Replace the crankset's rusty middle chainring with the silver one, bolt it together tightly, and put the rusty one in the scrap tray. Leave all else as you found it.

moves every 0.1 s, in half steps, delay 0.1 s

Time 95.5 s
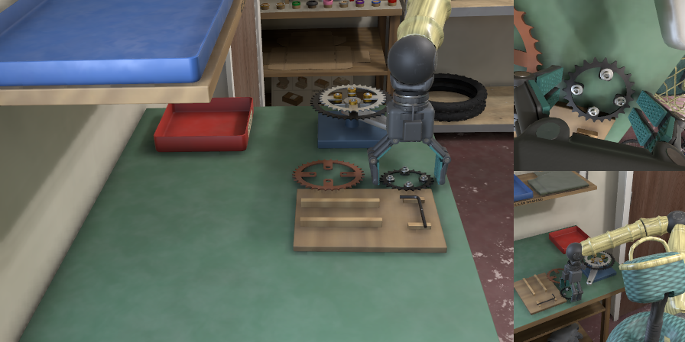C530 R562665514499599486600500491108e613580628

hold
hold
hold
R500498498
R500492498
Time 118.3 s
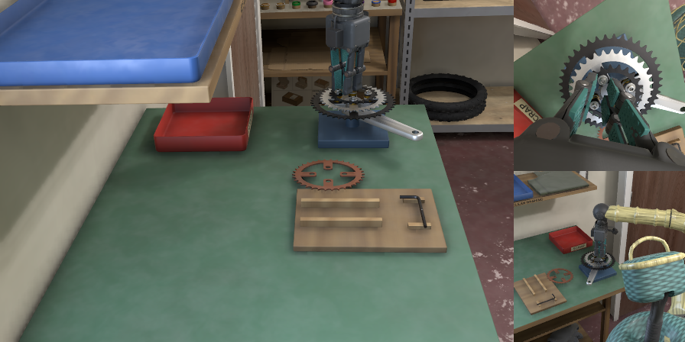C530 R541640574500600500564500423020e637582648

R541500523
R537502524
R520500522
R502500516
R481500498e485496489
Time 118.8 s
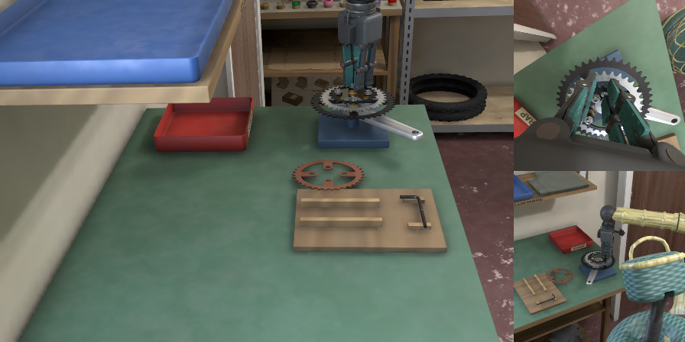C530 R547640580499600500564501423019e644586653

R469502481e470486476
R460500473e464480472
R462500472
R482500476
R502502483
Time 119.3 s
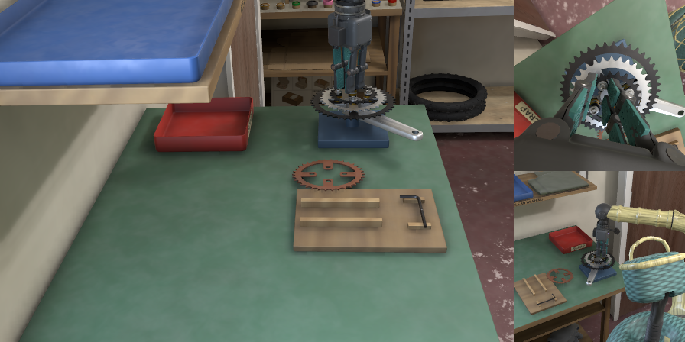C530 R541640576500600499564499423020e637583648

R523500501
R533500517
R539500524
R539502524
R523502519
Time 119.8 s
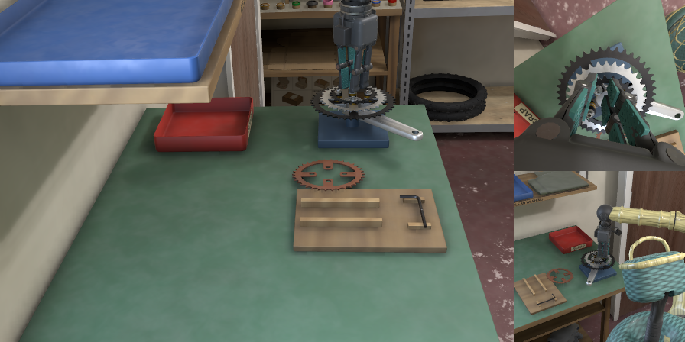C530 R545640577498600500564501423020e641584652

R506502509
R499502502
hold
hold
R499500504
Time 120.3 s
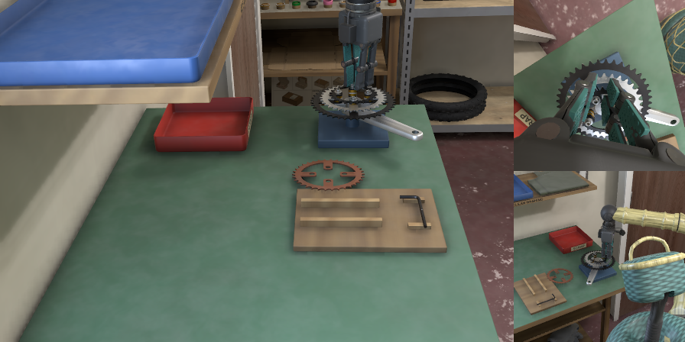C530 R547640580499600500564500423019e644586654

R494500508500502500500
R483500496
R471500480e472486478
R461504475
R464504472
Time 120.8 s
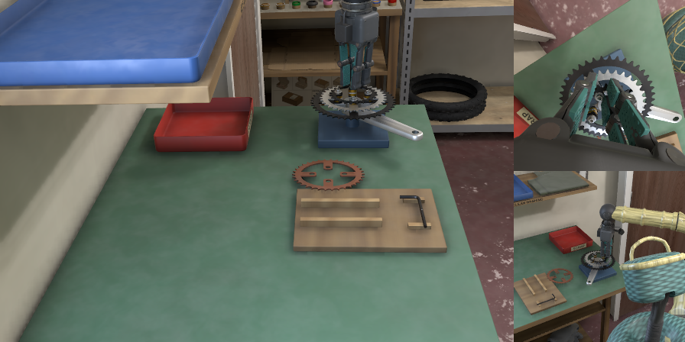C530 R544639579500600499564500423019e641585652

R485504473
R505504480
R522502499
R533500517
R539502524
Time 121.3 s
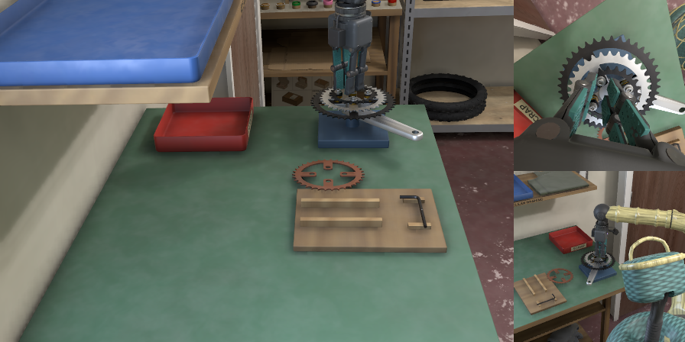C530 R542640575499600500563500423020e638582649

R535502524
R518504524
R498504517e501512506
R479502499e483498490
R469500481
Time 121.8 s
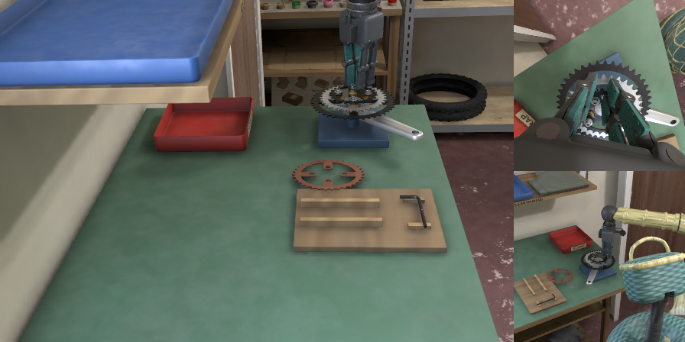C530 R547640581499600499563500423019e644587654

R462502472
R462502472
R468502477
R473502482
R469502481
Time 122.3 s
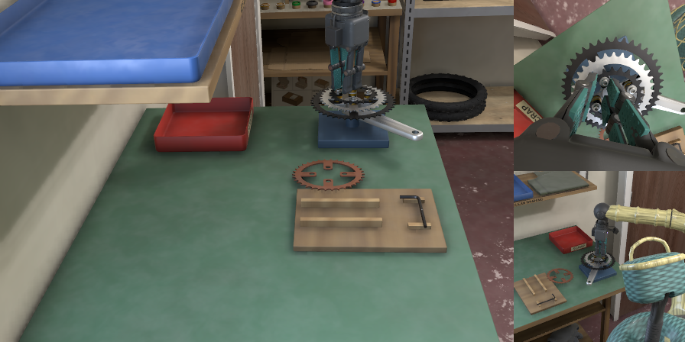C530 R540640575500600499564499423020e636581647

R464500478
R461500475e466488471
R463500474
R479500474
R500500482
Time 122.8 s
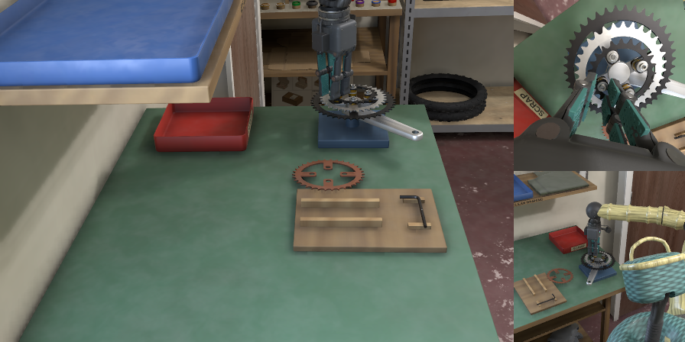C530 R532640568501600499564499423020e629578640

R521500501
R533500517
R541500525
R539500525
R520500522e517518520
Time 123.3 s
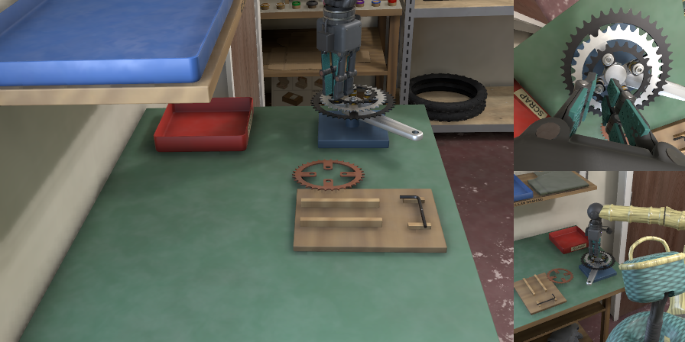C530 R536640570499600499564500423019e633579643

R502500516
R482500500
R469500483
R461500474
R460500473
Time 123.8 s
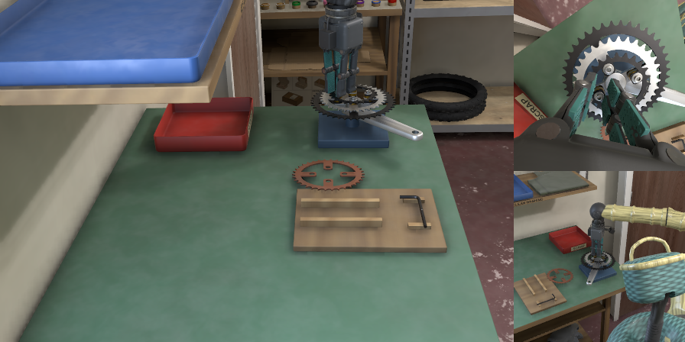C530 R536640571500600499564500423021e632580644

R480500476
R502500483
R523500501
R533500517e526518529
R541500523e531522534
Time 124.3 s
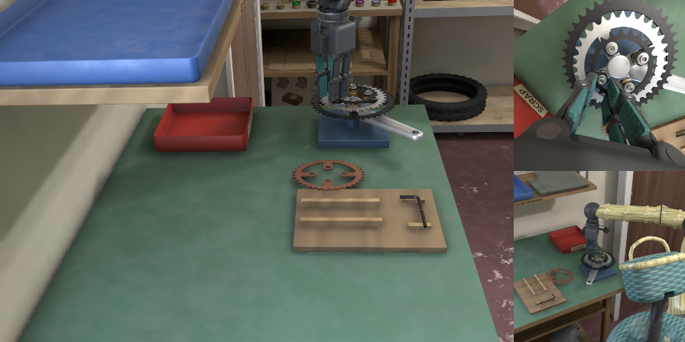C530 R532640567499600500563500423020e629577640

R537500524e530518530
R520500522e517514519
R499500515
R479500499
R467500481
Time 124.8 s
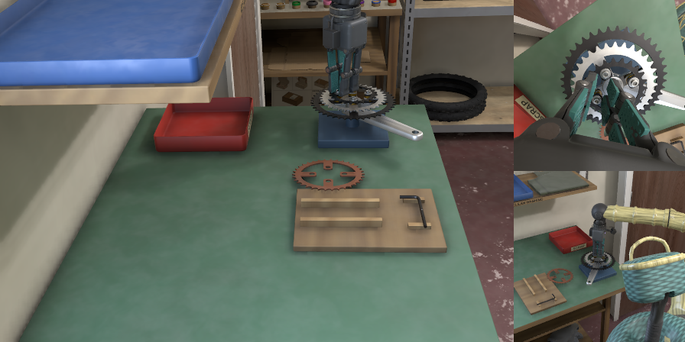C530 R538640573499600499564500423020e635581646

R461500474
R463500474
R482502478
R504504483
R522502499
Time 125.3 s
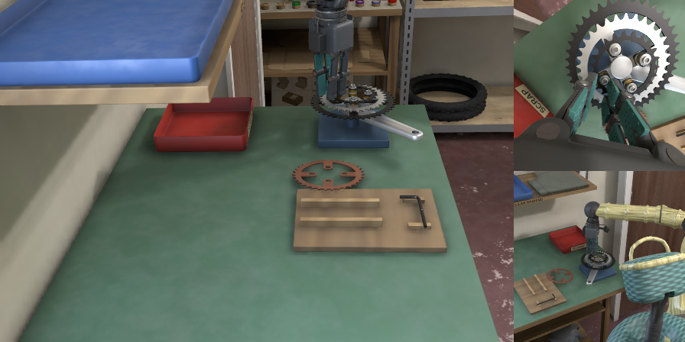C530 R531640567500600499563499423019e628577639

R532500515e525516527
R539500524e531522534
R537502524e530520532
R521502518e517514519
R505504511
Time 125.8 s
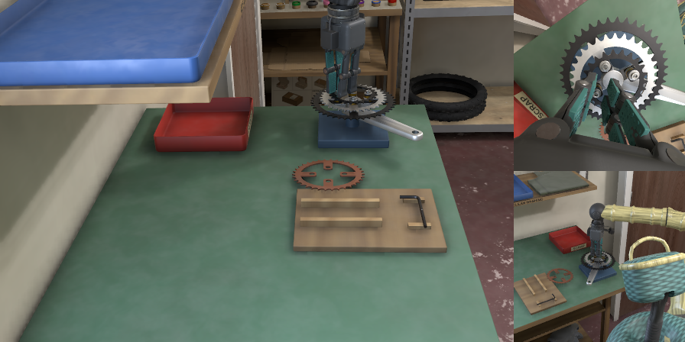C530 R538639571498600500564501423019e634580645

R498504507
hold
hold
hold
R499500502
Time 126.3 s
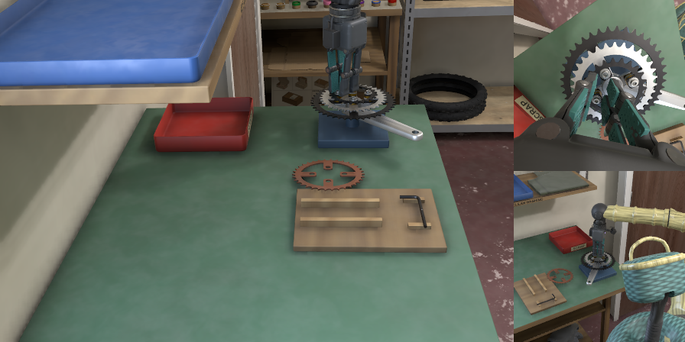C530 R538640573499600499563500423019e635581646

R493500504
R482500494
R469500481
R461502475
R464504472
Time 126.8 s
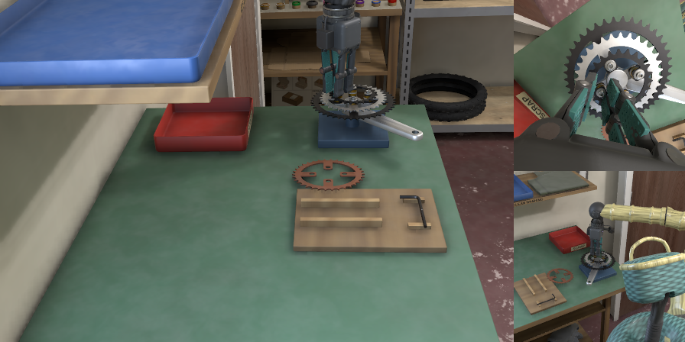C530 R534639571500600499564500423019e632579643

R483504473
R504504481
R523502501e512510516
R533500517e526518529
R539502525e530520532
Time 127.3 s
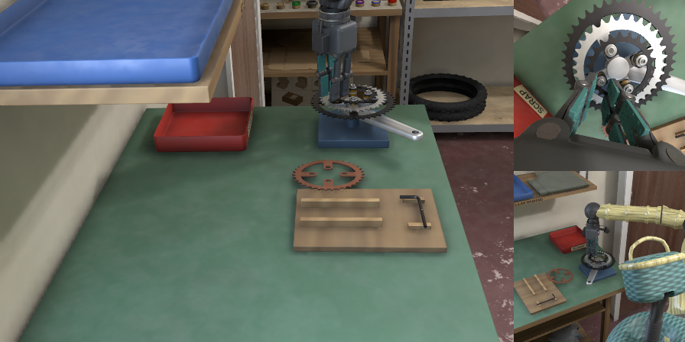C530 R533640568499600500564500423020e629577640

R537502524e530518530
R521500518e519512518
R507500511e506506507
R499498504
hold
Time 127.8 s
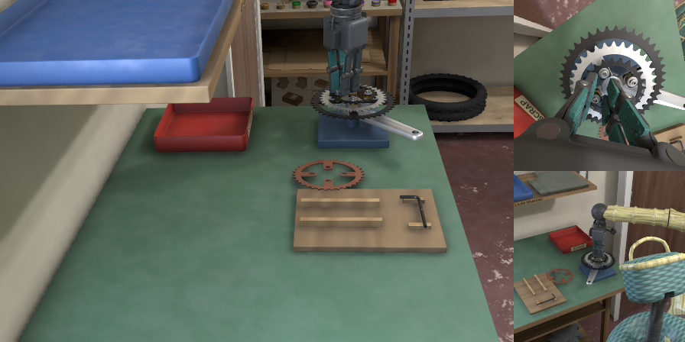C530 R538640573499600499563500423019e635581646

hold
hold
R500488500
R501478498
R505478480500496500500
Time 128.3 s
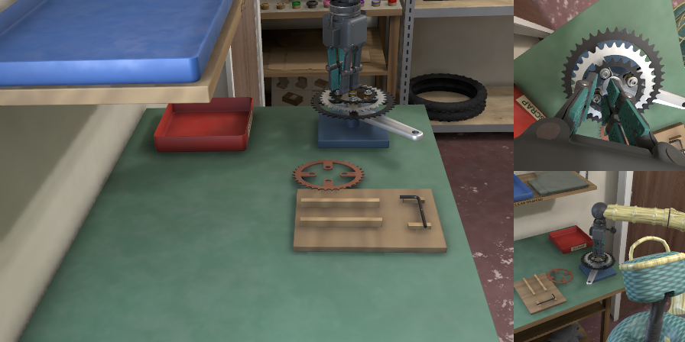C530 R538638573499600499563500423019e635580646

R510484458500490500500
R516492432502484500500e480482476
R523498410502478500500e472478468
R528504394500474500500e465474459
R530508386498472500500e462474456
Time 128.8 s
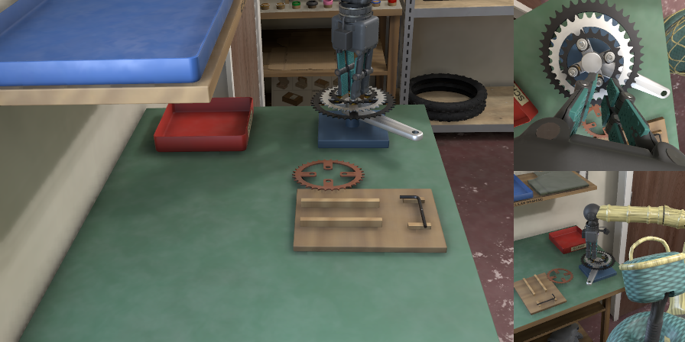C530 R543636556500600500574501432019e631576641

R530518386498472500500e459476450
R528528388500470500500e454480447
R528532388500470498500e451482442
R528532386498472499500e450484438
R530532386498472500500e451486434
